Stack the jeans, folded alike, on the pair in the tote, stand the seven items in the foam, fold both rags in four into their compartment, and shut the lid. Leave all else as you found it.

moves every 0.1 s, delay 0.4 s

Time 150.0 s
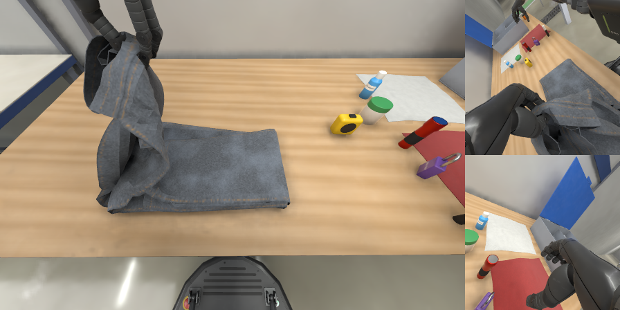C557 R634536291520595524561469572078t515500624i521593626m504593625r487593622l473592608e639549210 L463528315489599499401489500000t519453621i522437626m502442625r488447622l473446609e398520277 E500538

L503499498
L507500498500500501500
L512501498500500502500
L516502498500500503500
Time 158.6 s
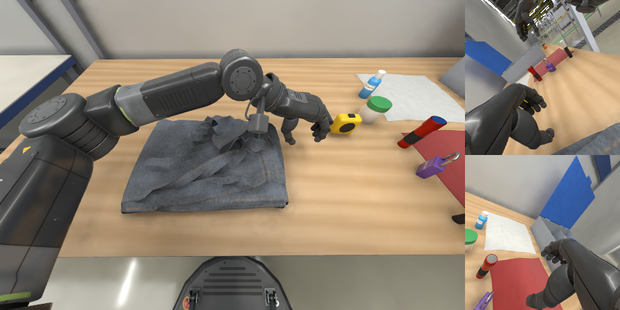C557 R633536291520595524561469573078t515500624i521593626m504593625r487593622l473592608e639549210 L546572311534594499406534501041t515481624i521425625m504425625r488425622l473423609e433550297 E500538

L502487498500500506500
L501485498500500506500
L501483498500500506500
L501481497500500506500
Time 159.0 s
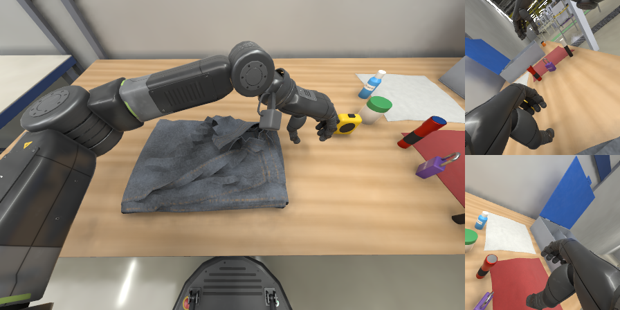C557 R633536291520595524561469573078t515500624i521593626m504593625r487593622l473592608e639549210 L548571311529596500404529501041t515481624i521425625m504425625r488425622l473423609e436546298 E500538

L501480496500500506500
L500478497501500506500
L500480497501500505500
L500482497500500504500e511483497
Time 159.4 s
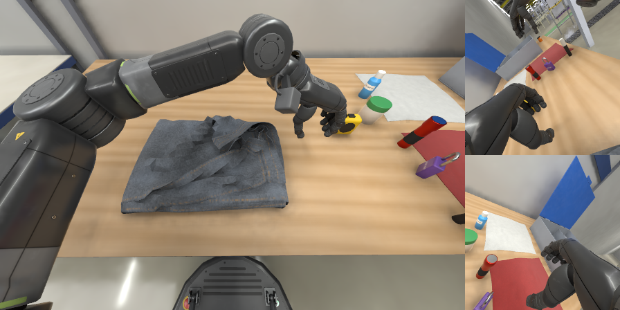C557 R633536291520595524561469573078t515500624i521593626m504593625r487593622l473592608e639549210 L549565310521598500402521501041t515481624i521425625m504425625r488425622l473423609e441540298 E500538

L499487498500500503500e507487497
L499490498500500502500
L499494499500500501500
hold
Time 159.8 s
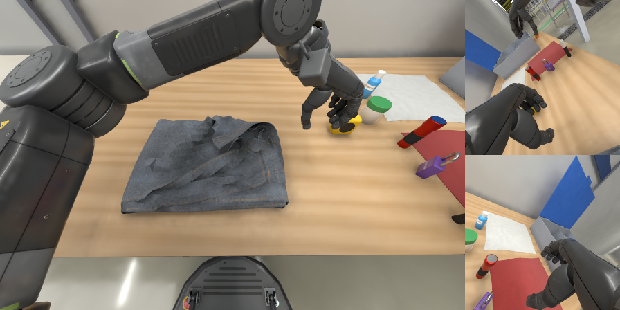C557 R633536291520595524561469573078t515500624i521593626m504593625r487593622l473592608e639549210 L549558309513599500401513501041t515481624i521425625m504425625r488425622l473423609e445532297 E500538

hold
hold
L496498498500498500500t500506500i500494500m500494500r500494500l500494500
L493496498500496501500t500510500i500490500m500490500r500490500l500491500
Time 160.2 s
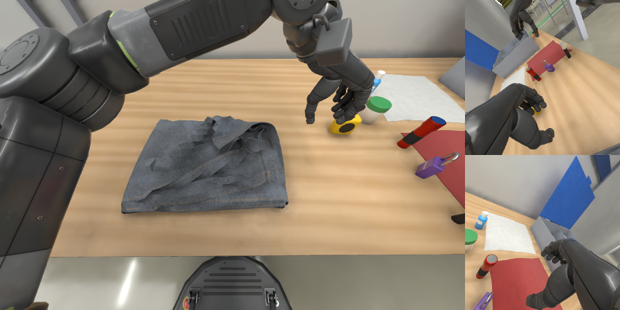C557 R633536291520595524561469573078t515500624i521593626m504593625r487593622l473592608e639549210 L549554309509600500400509501041t515481624i521425625m504425625r488425622l473423609e447528296 E500538

L488494498500493501500
L485493498500490501500l500496500
L481493498500488501500i500499500m500499500
L479492498500486502500
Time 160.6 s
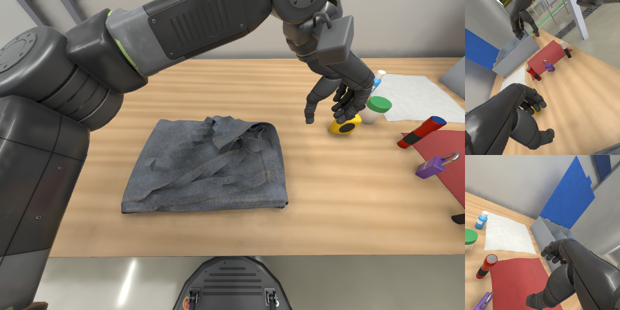C557 R633537291520595524561469573078t515500624i521593626m504593625r487593622l473592608e639549210 L549554309509600500400509499046t515484624i521422625m504422625r488422622l473419609e447528296 E500538

L479491497499485502500
L480491497499486502500e484482492
L480493497499486502500
L479493498500486502500
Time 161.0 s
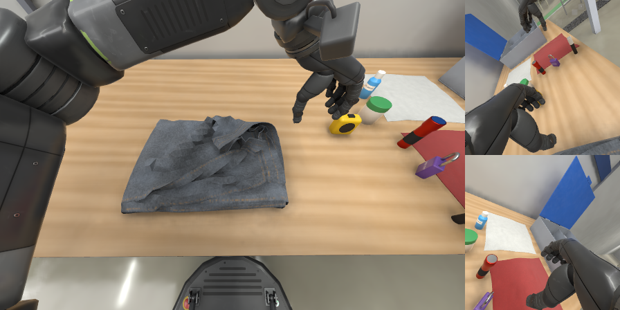C557 R633537291520595524561469573078t515500624i521593626m504593625r487593622l473592608e639549210 L542551308507600501401507485061t515491624i521416625m504416625r487415622l473413609e441524295 E500538

L479493497500485502500
L479494497499485502500
L480496497499486502500
L480497498499486502500
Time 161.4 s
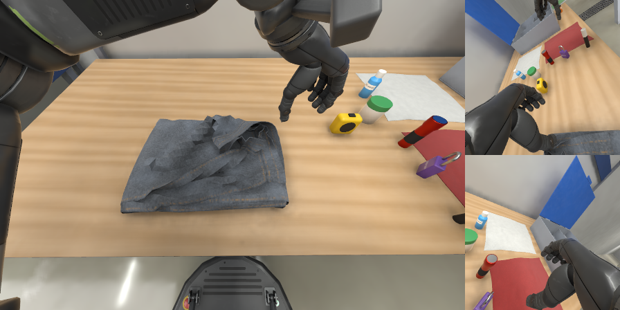C557 R633536291520595524561469573078t515500624i521593626m504593625r487593622l473592608e639549210 L535548308504600501406504467061t515491624i521416625m504416625r487415622l473413609e434517291 E500538

L480497497500486501500
L480497497500486501500e488488490
L480499497500486501500e490488490
L480499498500485501500e490489490
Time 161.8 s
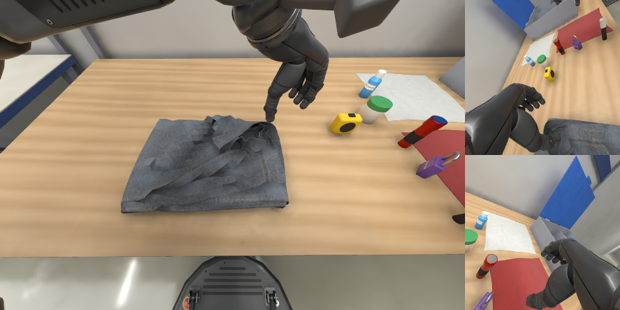C557 R633536291520595524561469573078t515500624i521593626m504593625r487593622l473592608e639548210 L526546307501600500416501446061t515491624i521416625m504416625r487415622l473413609e427512288 E500538

L481499497500485500500e491491491
L481499497500485500500e491491491
L480499497500486500500e491492491
L480500497500486500500
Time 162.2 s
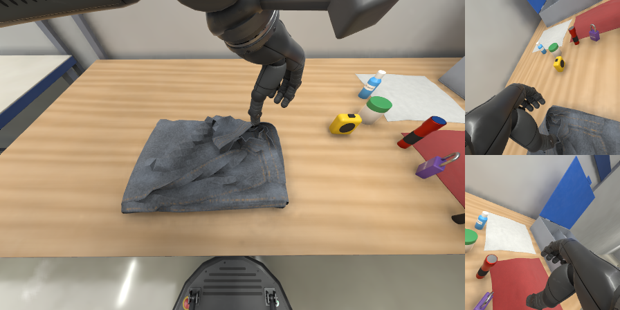C557 R633536291520595524561469573078t515500624i521593626m504593625r487593622l473592608e639549210 L518546306500600500428500430061t515491624i521416625m504416625r487415622l473413609e422508284 E500538

L480500497500486500500
L481499497500485500500
L481500497500485501500
L482500497500486501500
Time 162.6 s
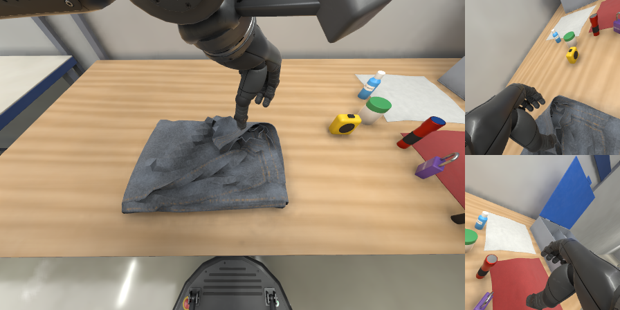C557 R633537292520595524561469573078t515500624i521593626m504593625r487593622l473592608e639549210 L511547306500600500445500417061t515491624i521416625m504416625r487415622l473413609e418504280 E500538

L482501497500486500500
L481501497500486500500
L481501497500485500500e496492491
L482501497500486500500
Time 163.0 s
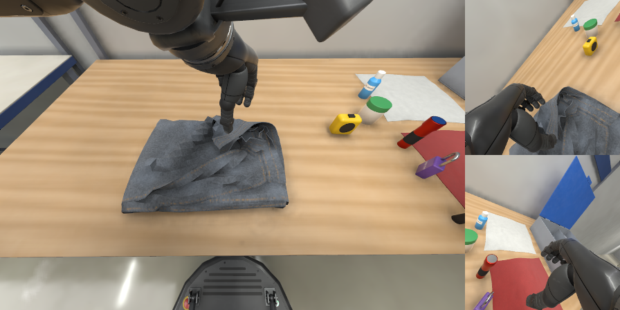C557 R633536292520595524561469573078t515500624i521593626m504593625r487593622l473592608e639549210 L503547305500600500463500407061t515491624i521416625m504416625r487415622l473413609e414502277 E500538

L484502497500487500500
L486502498500489501500
L490501498500492501500
L493500498500495500500
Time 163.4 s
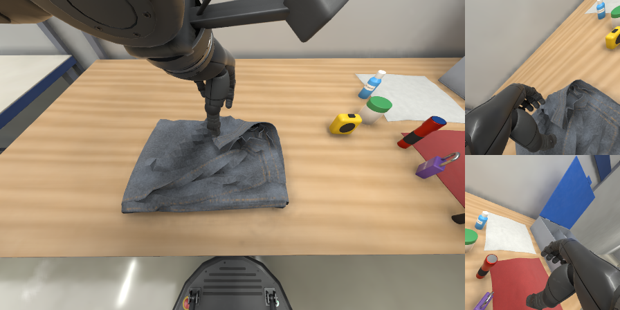C557 R633536291520595524561469573078t515500624i521593626m504593625r487593622l473592608e639549210 L496548304500600500483500401061t515491624i521416625m504416625r487415622l473413609e412500273 E500538

L496500498
L498500499500499500500
L499499499
hold
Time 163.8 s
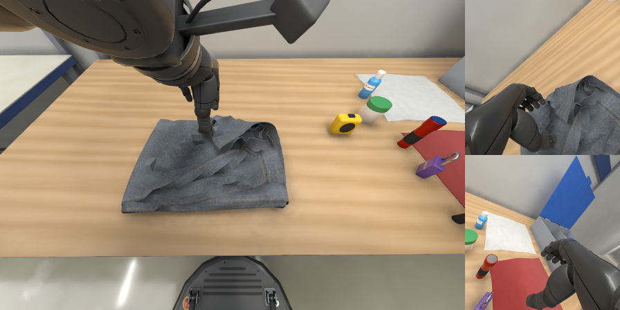C557 R633536291520595524561469573078t515500624i521593626m504593625r487593622l473592608e639549210 L491548304500600500496500400061t515491624i521416625m504416625r487415622l473413609e411498271 E500538

hold
L500499499500502500500t500494500i500506500m500505500r500506500l500505500
L501499499500505500500t500489500i500511500m500511500r500511500l500510500
L503499499500507500500t501487499i500506500m500503500r500506500l500505500
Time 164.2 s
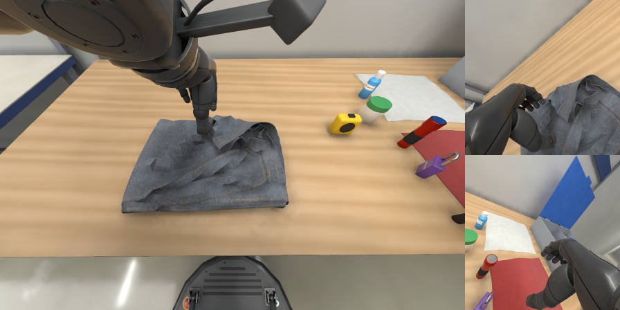C557 R633536292520595524561469573078t515500624i521593626m504593625r487593622l473592608e639549210 L490549303500600500499500400061t515491624i521416625m504416625r487415622l473413609e411498271 E500538

L505499499500510500500t500499500i500501500m500501500r500501500l500499500
L506500498500512499500t500499500i500503500m500503500r500502500l500502500
L506500498500514499500t501490498i500508499m500505499l500504500
L505500498500514500500t503469491i499518496m500509498
L506500499500514500500t500500501i499500500m500502500l500501500e497505502
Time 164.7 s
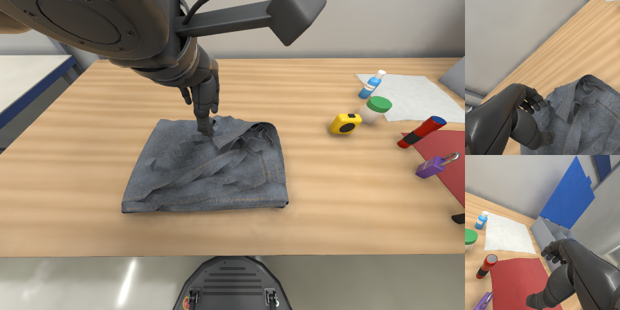C557 R633536292520595524561469573078t515500624i521593626m504593625r487593622l473592608e639549210 L491549303499600500493500400043t515482624i521424625m504423625r487424622l473421610e410499272 E500538

L506500499500514500500t499509502i500495501l500501500
L506500498500515500500
L506500498500515499500
L506500499500514499500
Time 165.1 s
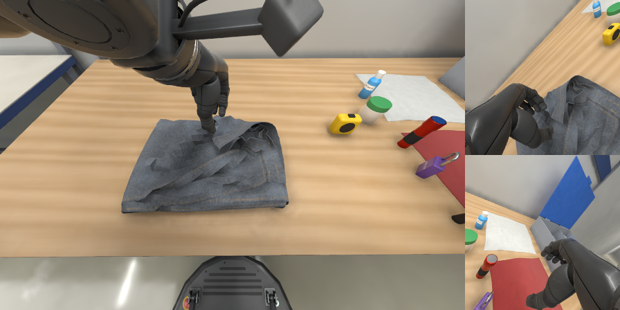C557 R633536291520595524561469573078t515500624i521593626m504593625r487593622l473592608e639549210 L494549303500600500475500403026t516470622i521432624m504427624r488425622l473423610e408502273 E500538

L505501499500514500500
L505501499500514500500
L506501499500514499500
L505501499500514499500
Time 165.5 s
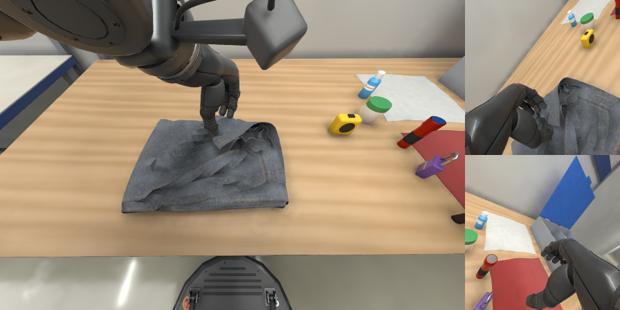C557 R633537292520595524561469573078t515500624i521593626m504593625r487593622l473592608e639549210 L497549303500600500455500411037t515479624i521427625m504427625r488426622l473424610e406505274 E500538

L505502499500515500500
L505502499500514500500
L505502498500514500500e499507504
L505502499500514500500
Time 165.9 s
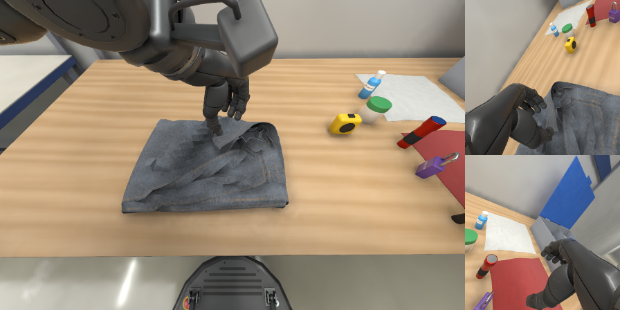C557 R633537292520595524561469573078t515500624i521593626m504593625r487593622l473592608e639549210 L500550303500600500439500421037t515479624i521427625m504427625r488426622l473424610e405509276 E500538

L505501499500514499500
L505502499500515499500
L504503499501514500500
L505504499500514500500
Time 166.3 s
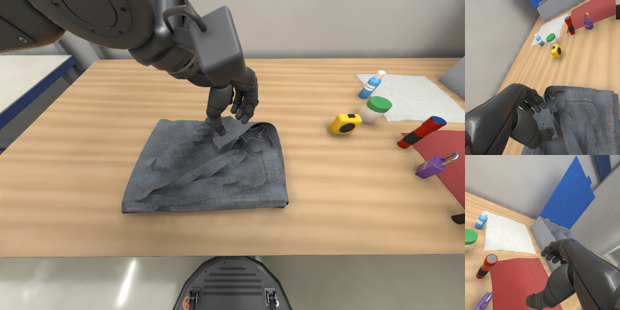C557 R633537292520595524561469573078t515500624i521593626m504593625r487593622l473592608e639549210 L502551303500600500424499436037t515479624i521427625m504427625r488426622l473424610e405513279 E500538

L505504499500515500500
L505505499500515500500
L505507500500514500500
L505508500500514499500
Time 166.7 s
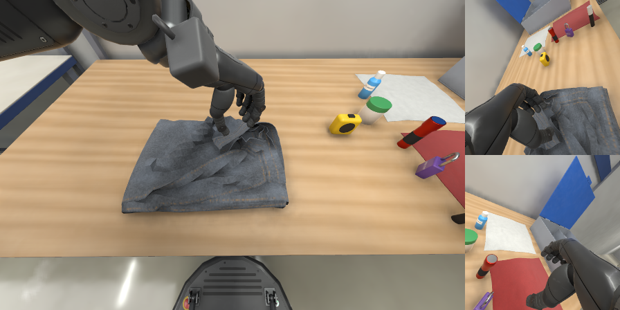C557 R633537292520595524561469573078t515500624i521593626m504593625r487593622l473592608e639549210 L504553303500600500412500452037t515479624i521427625m504427625r488426622l473424610e406517281 E500538

L504509499500514499500e507511507
L503510499500514500500
L502511499500514500500
L501513500500513500500
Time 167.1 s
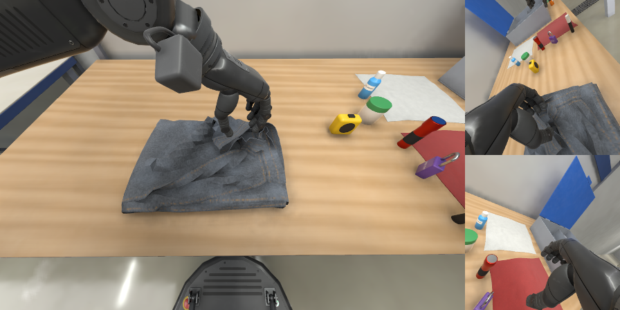C557 R633537292520595524561469573078t515500624i521593626m504593625r487593622l473592608e639549210 L507555303500600500404500471037t515479624i521427625m504427625r488426622l473424610e408522285 E500538

L501514500500508500500
L500516500500504500500
L500517500500502500500
L499517500500502500500
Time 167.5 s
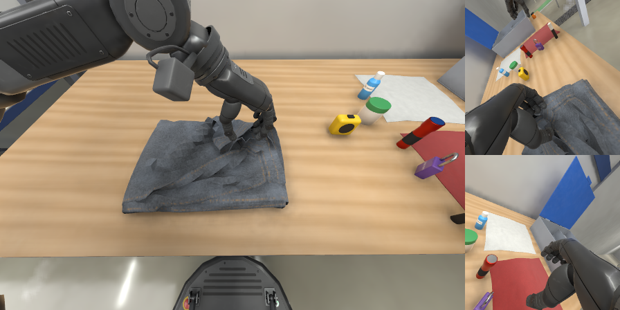C557 R633537292520595524561469573078t515500624i521593626m504593625r487593622l473592608e639549210 L509559303500600500401500489037t515479624i521427625m504427625r488426622l473424610e410528288 E500538

L499513499
L499509499
L499504499
hold
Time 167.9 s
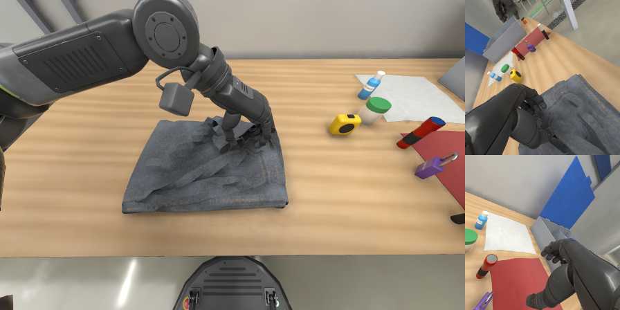C557 R633537292520595524561469573078t515500624i521593626m504593625r487593622l473592608e639549210 L509567303500600500400500500037t515479624i521427625m504427625r488426622l473424610e411533289 E500538

hold
hold
hold
hold
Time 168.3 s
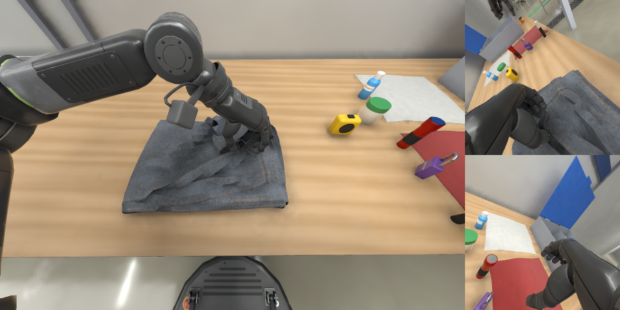C557 R633537292520595524561469573078t515500624i521593626m504593625r487593622l473592608e639549210 L509571303500600500400500501037t515479624i521427625m504427625r488426622l473424610e411536289 E500538

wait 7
Lt500495500i500504500m500504500r500506500l500503500
hold
Li500504500m500504500r500506500
Lt500496500i500504500m500504500r500506500l499503500
Li500504500m500504500r500506500l499504500
Lt500497500i500504500m500504500r500506500l500504500
Lt500497500i500504500m500504500r500506500l500505500
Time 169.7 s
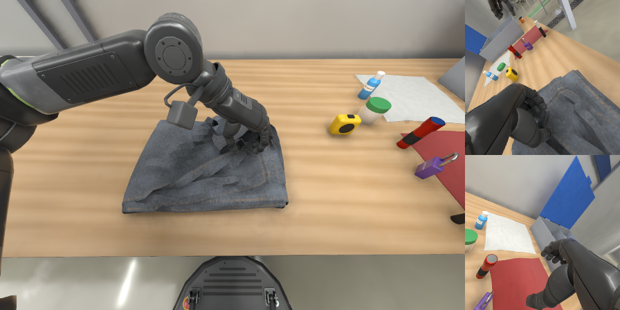C557 R633537292520595524561469573078t515500624i521593626m504593625r487593622l473592608e639549210 L509571303500600500400500501031t515476624i521430625m504430625r487430622l473426610e411536289 E500538

Lt500497500i500504500m500504500r500506500l500506500
Lt500496500i500504500m500504500r500506500l500506500
Li500504500m500504500r500506499l500506500
Lt500496500i500504500m500504500r500506499l500506500
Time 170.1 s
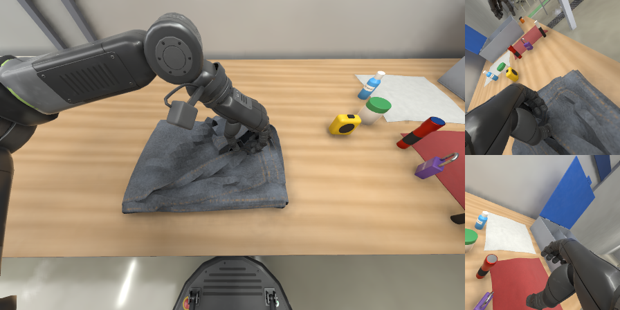C557 R633537292520595524561469573078t515500624i521593626m504593625r487593622l473592608e639549210 L509571303500600500400500501023t515472624i521435625m504434625r487437622l472430610e411536289 E500538

Lt500496500i500504500m500504500r500506500l500506500
Lt500496500i500505500m500505500r500505500l500506500
Lt500496500i500505500m500505500r500505500l500506500
Lt500496500i500505500m500505500r500504500l500506499
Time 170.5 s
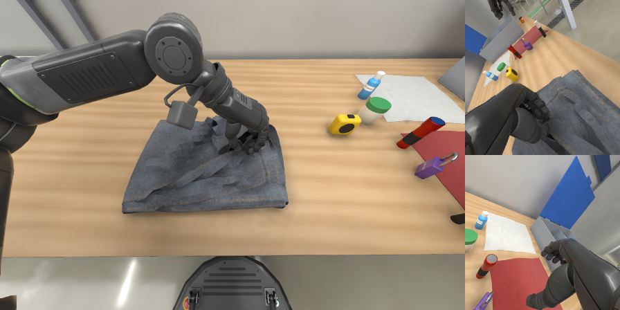C557 R633537292520595524561469573078t515500624i521593626m504593625r487593622l473592608e639549210 L509571303500600500400500501014t515468624i521439625m504439625r487444622l472437610e411536289 E500538

Lt500496500i500505500m500505500l500506499
Lt499496500i500505500m500505500l500505500
Lt499496500i500505499m500505500
Lt500495500i500505499m500505500
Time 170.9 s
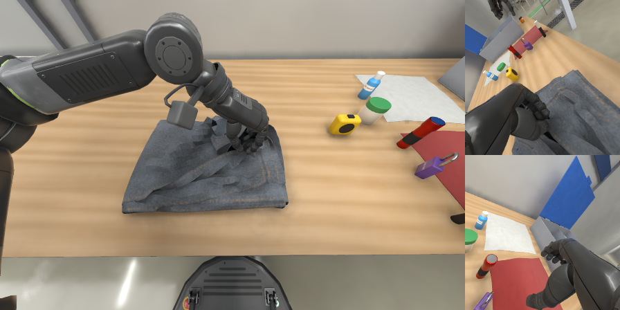C557 R633537292520595524561469573078t515500624i521593626m504593625r487593622l473592608e639549210 L509571303500600500400500501004t515464624i521445625m504445625r487451622l472445610e411536289 E500538

Lt500494500
Lt500493500
Lt500494499
Lt503476490i498513494m501507496
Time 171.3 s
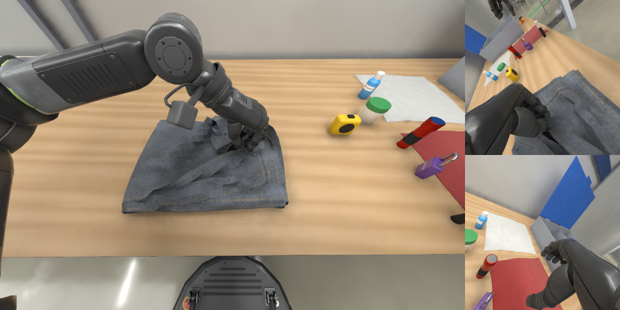C557 R633537292520595524561469573078t515500624i521593626m504593625r487593622l473592608e639549210 L509571303500600500400500501000t515460625i521449626m504450626r487453622l472451610e411536289 E500538

Lt506458478i497522489m501512493
Lt509447465i496529483m502515490
Lt509449466
Lt509451467
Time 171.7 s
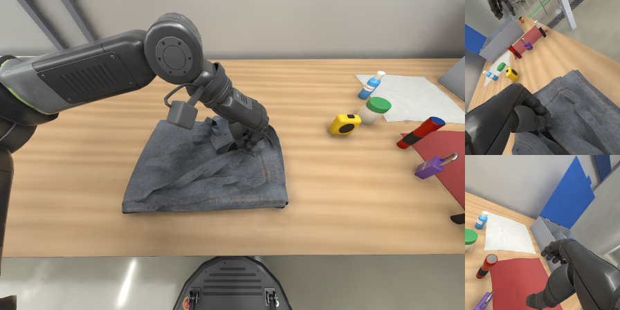C557 R633537292520595524561469573078t515500624i521593626m504593625r487593622l473592608e639549210 L509571303500600500400500501000t514460626i521451625m504452626r487453622l472451610e411536289 E500538

hold
Lt510456469i495526484
hold
hold
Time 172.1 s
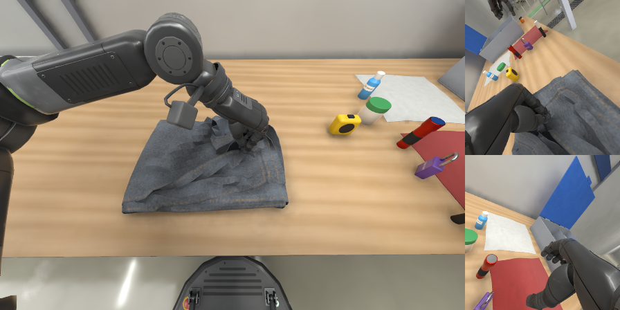C557 R633537292520595524561469573078t515500624i521593626m504593625r487593622l473592608e639549210 L509571303500600500400500501000t513452624i522452625m503452626r487453622l472451610e411536289 E500538

hold
L501497498
L502496497501501501500e504493501
L504494495501501502500
L506493494500500503500
L508493493500500504500
L508493492500500505500
L509494491500500505500
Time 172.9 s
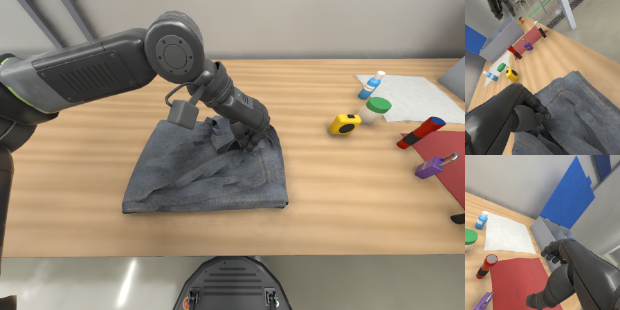C557 R633537292520595524561469573078t515500624i521593626m504593625r487593622l473592608e639549210 L510570303499600500400499501000t513450623i522453625m503452626r487453622l472451610e411534289 E500538

L509494491501500505500
L509496491501500505500
L509496491500500504500
L509498491500500505500
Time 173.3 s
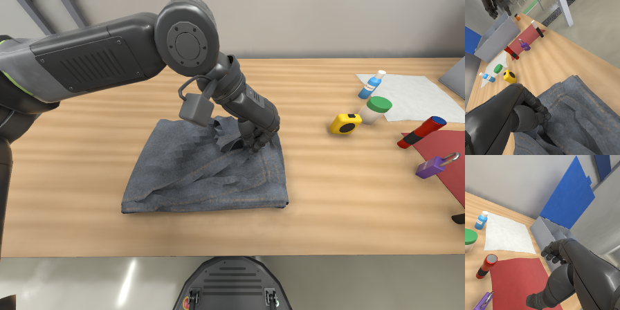C557 R633536291520595524561469573078t515500624i521593626m504593625r487593622l473592608e639549210 L513568300493600500400493502000t513450623i522453625m503452626r487453622l472451610e416530291 E500538

L509499491500500505500
L509500490500500505500
L509501490500500505500
L509501490500500506500
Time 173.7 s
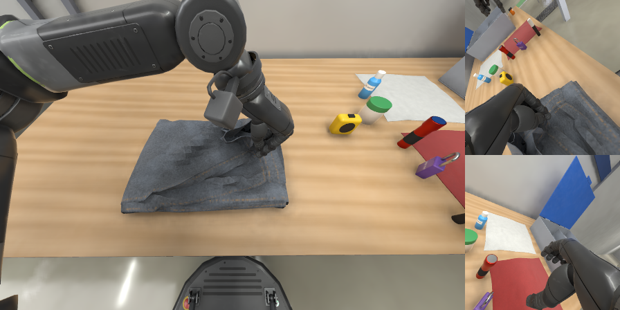C557 R633536291520595524561469573078t515500624i521593626m504593625r487593622l473592608e639549210 L516566297487599501401487502000t513450623i522453625m503452626r487453622l472451610e422526292 E500538

L509502490501500506500
L509503490501500506500e518489499
L509503490500500505500
L508503490500500504500
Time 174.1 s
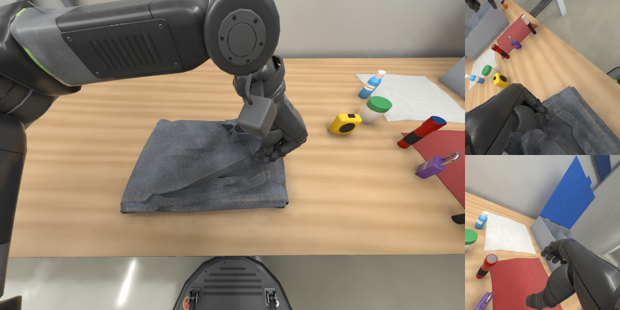C557 R633536291520595524561469573078t515500624i521593626m504593625r487593622l473592608e639549210 L520567293479598500402479502000t513449623i522453625m503452626r487453622l472451610e429522292 E500538

L506504491500500504500m503515491
L504503494500500503500
L503501496500500502500
L501500497
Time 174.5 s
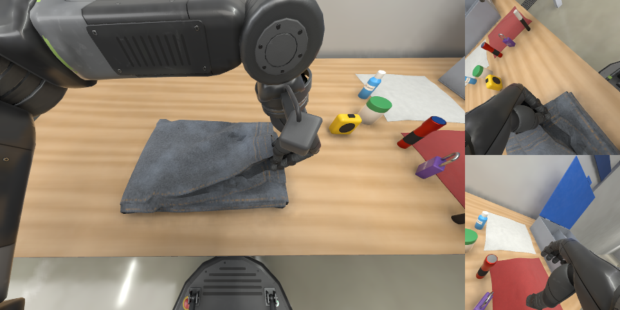C557 R633537291520595524561469573078t515500624i521593626m504593625r487593622l473592608e639549210 L524568290471596501404471501000t513449623i522453625m503452626r487453622l472451610e437518292 E500538

hold
L499499499
hold
hold
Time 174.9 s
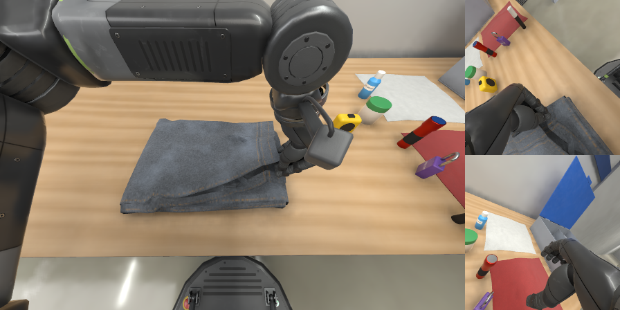C557 R633537291520595524561469573078t515500624i521593626m504593625r487593622l473592608e639549210 L526570287466594500406466501000t513449623i522453625m503452626r487453622l472451610e441518292 E500538

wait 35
L501500498500500502500
L503501497500500503500
L504501496500500505500
L505502495500500506500
L505502495500500506500
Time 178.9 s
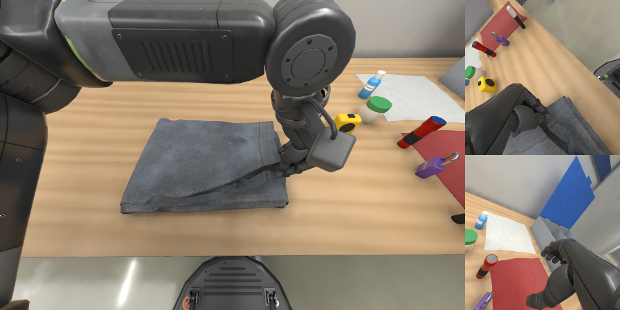C557 R633537291520595524561469573078t515500624i521593626m504593625r487593622l473592608e639549210 L526570287466594501406466501000t513449623i522453625m503452626r487453622l472451610e442518292 E500538

L505502495500500506500
L504502496501500505500
L504501496500500504500
hold
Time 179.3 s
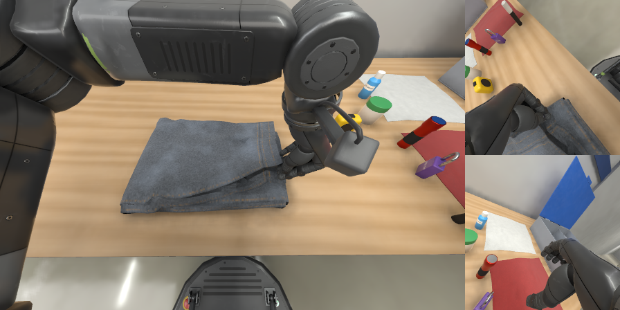C557 R633537291520595524561469573078t515500624i521593626m504593625r487593622l473592608e639549210 L528571286460592500408460501000t513449623i522453625m503452626r487453622l472451610e447517292 E500538

hold
hold
L499499499501500500500t509458471i495526485l500499500
L500498499t507472483i497515492m502506495r499493501l499494501
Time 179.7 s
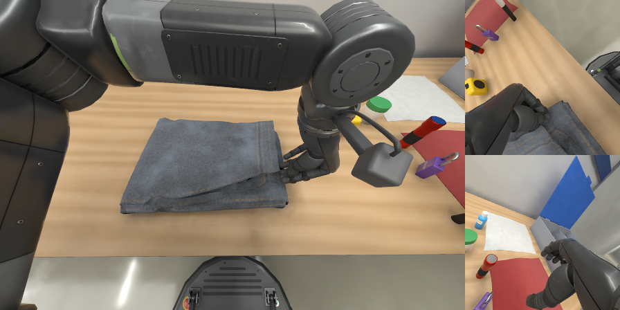C557 R633537291520595524561469573078t515500624i521593626m504593625r487593622l473592608e639549210 L529572285454589501411454501000t513449623i522453625m503452626r487453622l472451610e453516291 E500538

Lt503503497i500495499m500490499r499486501l498484501
L500497499t501522501i500477502m500478502r499478500l499477500
L500497499t500530501i502479502m499479500r500484500l501483499
L500497499i502483501m500485500r501491499l501491499
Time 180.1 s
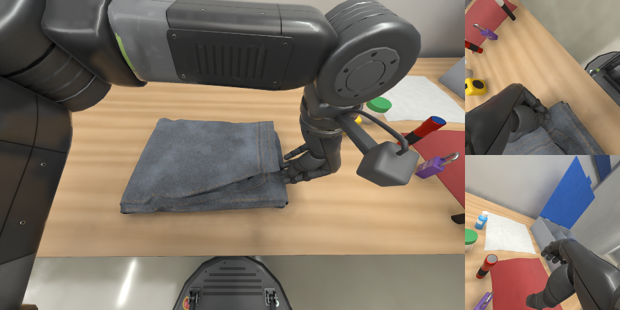C557 R633537292520595524561469573078t515500624i521593626m504593625r487593622l473592608e639549210 L530572285453588500412453501000t513449623i522453625m503452626r487453622l472451610e453516291 E500538

L500497499i499492500m500494499r501493499l501495499
Lt500505500i498497499m501498500
L500497500t501502501
Lr500499500
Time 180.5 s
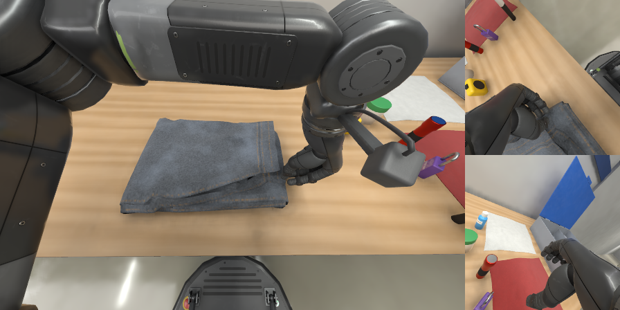C557 R633537292520595524561469573078t515500624i521593626m504593625r487593622l473592608e639549210 L530571285453588501412453501016t514465623i523435627m503433627r486434622l471430610e454515291 E500538

L500497499t501500501
Li499500499
L500498499t501499500
hold
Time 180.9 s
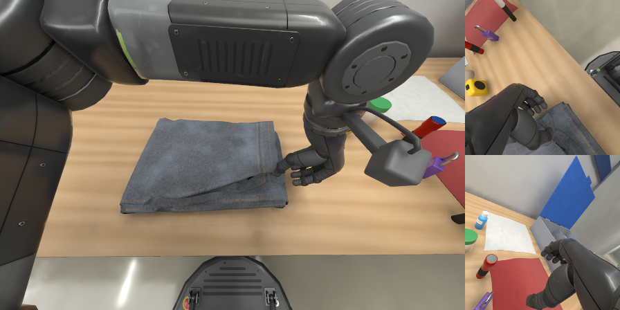C557 R633537292520595524561469573078t515500624i521593626m504593625r487593622l473592608e639549210 L530571285453588501412453501037t514479624i522428626m504428626r487427621l472426609e454515291 E500538

hold
hold
L500497499t500506500i500494500m500494499r500494500l500494500
L502494500t500511500i500489500m500489499r500489500l501491500
